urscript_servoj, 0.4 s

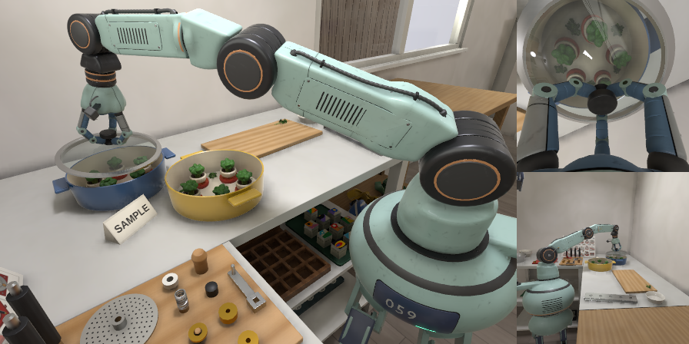R joints 78 58 27 12 78 -2, 165 -723 137, 6 -24 -97, 25 -94 24, 17, tips 0 -19 131, 14 6 133, -14 6 133. Torso joints 154. Base. Camera 481 -28 395, -71 -52 -48, -57 82 -4
servoj([1.3573, 1.0139, 0.4706, 0.2020, 1.3667, -0.0335])
rq_move(224)
set_thumb([0.000, -0.019, 0.131])
set_index([0.014, 0.006, 0.133])
set_middle([-0.014, 0.006, 0.133])
set_torso([0.154])
set_base([0.000, 0.000, 0.0000])

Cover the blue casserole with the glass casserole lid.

servoj([1.3565, 1.0175, 0.4620, 0.1989, 1.3679, -0.0354])
rq_move(251)
set_index([0.007, 0.004, 0.129])
set_middle([-0.007, 0.004, 0.129])
set_base([0.000, 0.000, -0.0001])
